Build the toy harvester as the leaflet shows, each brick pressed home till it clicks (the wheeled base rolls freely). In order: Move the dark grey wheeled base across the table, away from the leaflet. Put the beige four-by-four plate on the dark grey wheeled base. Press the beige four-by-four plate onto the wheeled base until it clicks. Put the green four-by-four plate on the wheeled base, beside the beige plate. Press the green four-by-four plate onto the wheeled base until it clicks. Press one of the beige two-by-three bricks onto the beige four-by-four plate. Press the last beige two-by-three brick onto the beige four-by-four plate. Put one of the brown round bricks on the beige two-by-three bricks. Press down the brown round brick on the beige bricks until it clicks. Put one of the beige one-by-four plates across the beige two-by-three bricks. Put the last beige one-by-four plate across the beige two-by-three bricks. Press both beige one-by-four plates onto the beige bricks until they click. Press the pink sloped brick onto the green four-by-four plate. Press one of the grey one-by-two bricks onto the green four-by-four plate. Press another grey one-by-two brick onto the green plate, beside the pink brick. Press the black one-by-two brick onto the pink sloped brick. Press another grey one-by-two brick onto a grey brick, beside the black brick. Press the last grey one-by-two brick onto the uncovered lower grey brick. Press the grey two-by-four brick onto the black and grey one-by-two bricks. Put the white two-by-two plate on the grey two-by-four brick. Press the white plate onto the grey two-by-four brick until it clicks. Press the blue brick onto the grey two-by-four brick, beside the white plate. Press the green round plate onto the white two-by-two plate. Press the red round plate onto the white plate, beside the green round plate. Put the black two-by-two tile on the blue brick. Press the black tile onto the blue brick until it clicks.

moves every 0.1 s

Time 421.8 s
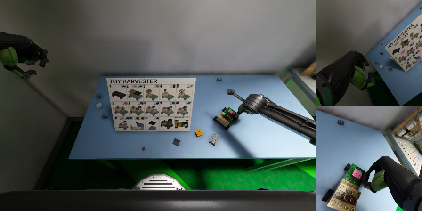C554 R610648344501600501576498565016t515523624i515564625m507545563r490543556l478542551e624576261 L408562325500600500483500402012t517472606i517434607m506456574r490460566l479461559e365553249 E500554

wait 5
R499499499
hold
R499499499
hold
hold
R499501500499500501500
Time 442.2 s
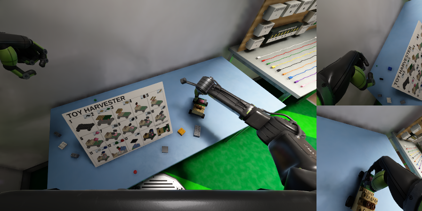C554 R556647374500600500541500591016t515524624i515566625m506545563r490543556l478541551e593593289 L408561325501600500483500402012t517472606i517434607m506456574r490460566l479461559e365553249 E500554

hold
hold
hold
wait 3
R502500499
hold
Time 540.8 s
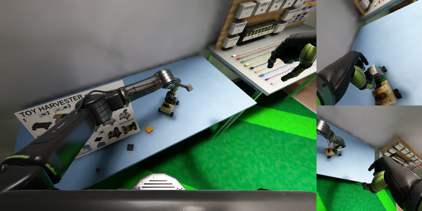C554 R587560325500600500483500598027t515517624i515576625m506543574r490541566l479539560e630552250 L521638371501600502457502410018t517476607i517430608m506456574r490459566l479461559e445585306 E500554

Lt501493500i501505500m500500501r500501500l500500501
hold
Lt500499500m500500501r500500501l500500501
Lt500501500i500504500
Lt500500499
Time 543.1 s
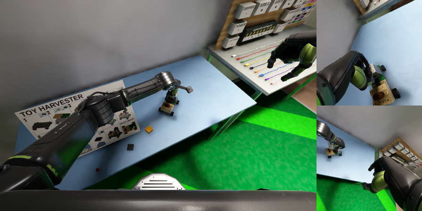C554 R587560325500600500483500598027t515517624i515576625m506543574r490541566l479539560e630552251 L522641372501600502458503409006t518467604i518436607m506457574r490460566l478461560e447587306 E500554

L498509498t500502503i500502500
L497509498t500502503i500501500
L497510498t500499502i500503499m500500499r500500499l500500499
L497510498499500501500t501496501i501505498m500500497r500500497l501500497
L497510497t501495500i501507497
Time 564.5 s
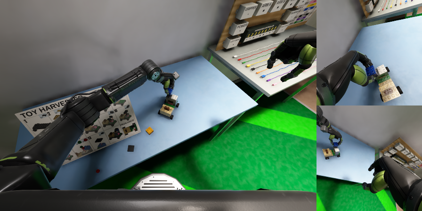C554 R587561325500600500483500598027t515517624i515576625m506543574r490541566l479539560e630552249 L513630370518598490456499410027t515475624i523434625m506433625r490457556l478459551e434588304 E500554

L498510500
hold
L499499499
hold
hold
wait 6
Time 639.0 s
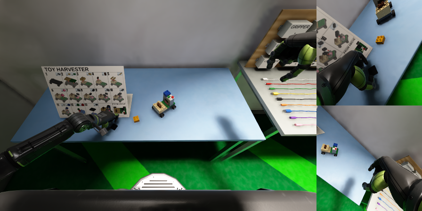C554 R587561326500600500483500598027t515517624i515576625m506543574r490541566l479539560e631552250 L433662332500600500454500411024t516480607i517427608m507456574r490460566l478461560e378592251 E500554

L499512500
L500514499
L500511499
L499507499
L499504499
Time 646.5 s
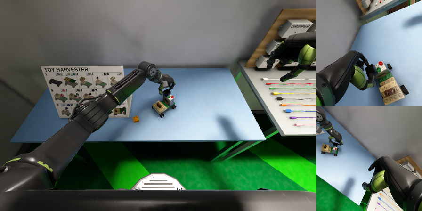C554 R587561325500600500483500598027t515517624i515576625m506543574r490541566l479539560e630552249 L510637373504600496421500438016t518475607i518433608m507455563r490458556l478458550e441591302 E500554

hold
hold
hold
hold
L499498499t499494498i501508497
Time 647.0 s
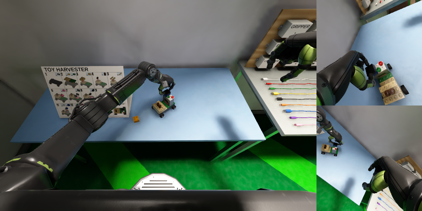C554 R587561325500600500483500598027t515517624i515576625m506543574r490541566l479539560e630552250 L510637373504600496421500438016t518475607i518433608m507455563r490458556l478458550e440591303 E500554

L499497498t500498499i501502499
Lt500501500i500499500
L499496499t500504500i500496500
L499493499502500501500t499506500i499493500m500500501
L499492499503500501500m500501505r500502503l500501501
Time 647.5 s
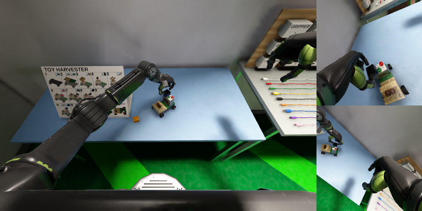C554 R587561325500600500483500598027t515517624i515576625m506543574r490541566l479539560e630552249 L510635373503600497421500438021t517478607i517430608m507455563r490458556l478458550e440591303 E500554

L499495498503500501500t499502499i499497499m500502507r500502506l501502505
L499498498503500501500m500502508r500501505l500502504
Lm500500506r500500503l501501506
Lm500499504r500499504
Ll501500504
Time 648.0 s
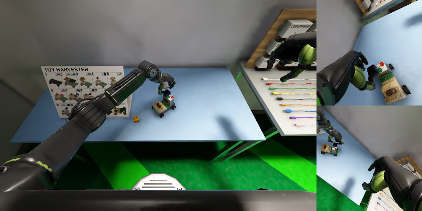C554 R587561325500600500483500598027t515517624i515576625m506543574r490541566l479539560e630552249 L510634373502600501421502438024t516480606i516427608m507456573r490459562l479461557e439592302 E500554

Lr500500502
Lm500500501r500500502
hold
Lt501495500i501506500r500501502
Lt501489500i501511500
Li501507500
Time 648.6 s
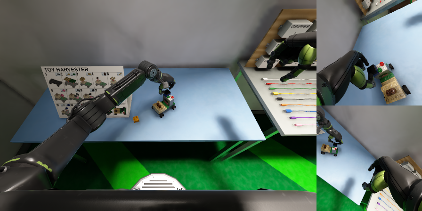C554 R587561325500600500483500598027t515517624i515576625m506543574r490541566l479539560e630552249 L510634373502600501421502438017t517476606i517432608m507456574r490460566l479461559e439592302 E500554

Lt501493500i501505500
Lt499504500i500501500r500500499
Lt500502499i501504498m500500498r500500498l500500499
Lt500501500i500501500m499500500r500500499l500500501
Lt501497500r500500501l500500501
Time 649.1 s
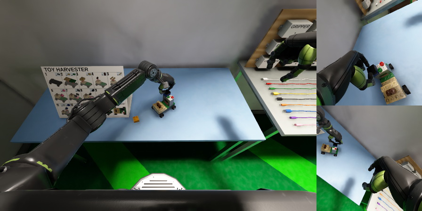C554 R587561325500600500483500598027t515517624i515576625m506543574r490541566l479539560e630552249 L510634373502600501421502438010t517472606i518438607m506456573r490460565l479461559e439592302 E500554

Lt500496500m500500501r500500501
Li500503499r500499500l500500499
Lt500498500i500501500r501500500l501500500
Lt500498499i500503499r500500499l500500499
Lt500500501i500499501r500500501l501500500
hold
Lt500501501
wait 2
L499502499
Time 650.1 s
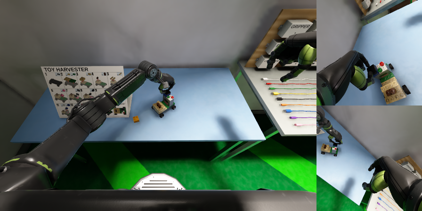C554 R587561325500600500483500598027t515517624i515576625m506543574r490541566l479539560e630552249 L510634373502600501421502438007t517469607i518438608m506456574r490460567l479461559e439592302 E500554

L499508499
L500510499
L500508499
L498510498
Li499499501
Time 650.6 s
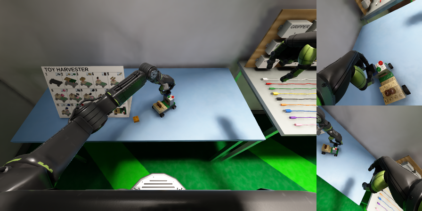C554 R587561325500600500483500598027t515517624i515576625m506543574r490541566l479539560e630552250 L511637373502600501421503438006t517468606i518438607m506456574r490460567l479461559e440593302 E500554

L498508498
L498509498
L497510498t501502502
hold
L497511497i499499502
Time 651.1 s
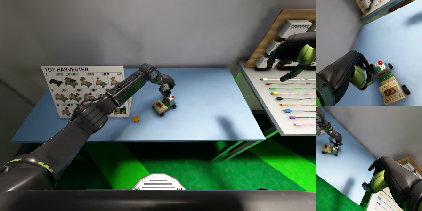C554 R587561326500600500483500598027t515517624i515576625m506543574r490541566l479539560e630552250 L511637374503600502421503438006t517468605i518438607m506456574r490460567l479461559e440593303 E500554

hold
Lt501503503i499499503
hold
Lt502503504
Li499498503
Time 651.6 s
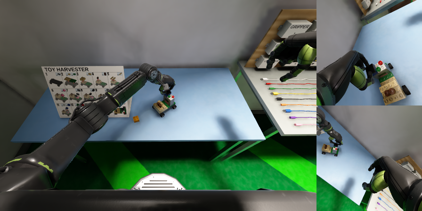C554 R587561326500600500483500598027t515517624i515576625m506543574r490541566l479539560e630552251 L511637374503600502421503438006t517468605i518438607m506456574r490460567l479461559e440593303 E500554

L496512497
L496510497t502506504i499494503
L496508497t502507504
L497505498t502508503i498493503
L497503498i498493503
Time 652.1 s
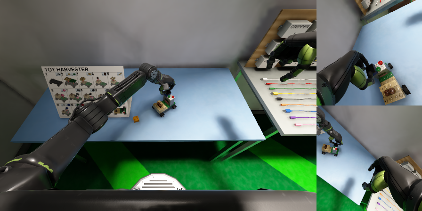C554 R587561326500600500483500598027t515517624i515576625m506543574r490541566l479539560e630552250 L511637374502600501421502439009t518470606i518436608m506456574r490460567l479461559e440592303 E500554

L497503498t501507503
L497502498i499495502
L497501498t500504502
L498501498i500501499
L498498498t500501501i501504498
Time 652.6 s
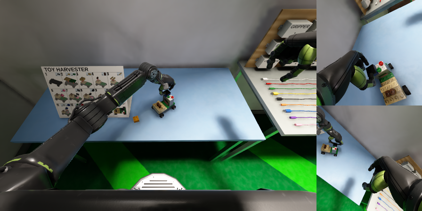C554 R587561325500600500483500598027t515517624i515576625m506543574r490541566l479539560e630552250 L510637373502600501421502438017t519475608i517430610m506456574r490460567l479461559e440592302 E500554

L498493498
L499489499500500500500t499499500
L500489499t499497498
L500493499t499496498
L499496499
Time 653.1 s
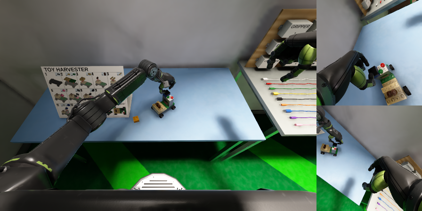C554 R587561325500600500483500598027t515517624i515576625m506543574r490541566l479539560e630552249 L510633373501600501421501438013t518473607i518434608m506456574r490460567l479461559e439591303 E500554

hold
hold
hold
L498492498t498511501i498488499
L496486496t498518509i498479513
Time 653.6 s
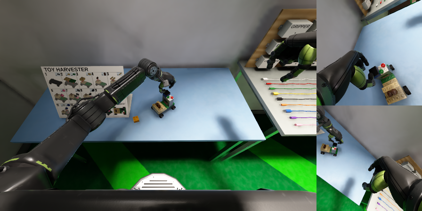C554 R587561325500600500483500598027t515517624i515576625m506543574r490541566l479539560e630552249 L510631372501600501421501438020t517477608i517428608m506456574r490460567l479461559e438591303 E500554

L493482493t498521515i498482515
L489482490t499514514
L485482485i500496504
L480483480
L478484477t500502501i500498501
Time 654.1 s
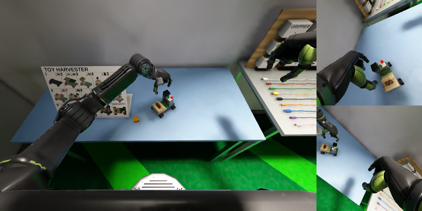C554 R587561325500600500483500598027t515517624i515576625m506543574r490541566l479539560e630552249 L502622365501600501421502438046t515494623i515411624m506456574r490460567l479461559e429591301 E500554

L477486476
L476487476
L476488476
L477490477
L478490478499501500500
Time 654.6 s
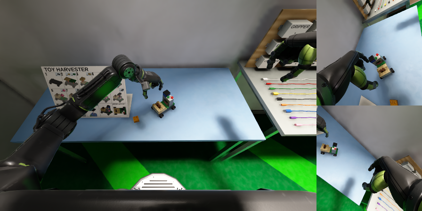C554 R587561325500600500483500598027t515517624i515576625m506543574r490541566l479539560e631552250 L492616354501600502421502438048t515496624i515411624m506456574r490460567l479461559e415593295 E500554

L480491480
L483492483
L486494485
L488495488
L492496493
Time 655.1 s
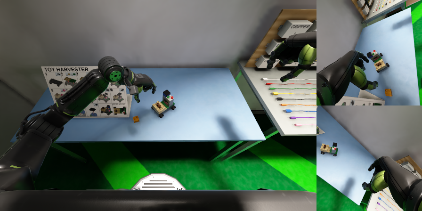C554 R587561325500600500483500598027t515517624i515576625m506543574r490541566l479539560e631552250 L483613345501600501421502439048t515496624i515411624m506456574r490460567l479461559e405593290 E500554

hold
hold
hold
hold
hold
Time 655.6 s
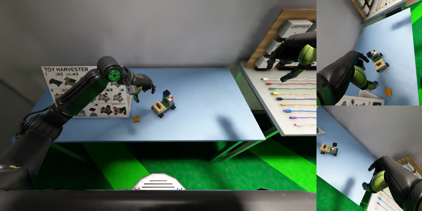C554 R587561325500600500483500598027t515517624i515576625m506543574r490541566l479539560e631552250 L483613345501600501421501439048t515496624i515411624m506456574r490460567l479461559e405593290 E500554

hold
hold
hold
hold
hold
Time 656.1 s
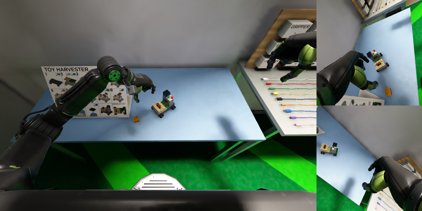C554 R587561325500600500483500598027t515517624i515576625m506543574r490541566l479539560e631552250 L483613345501600501421501439048t515496624i515411624m506456574r490460567l479461559e405593290 E500554

done
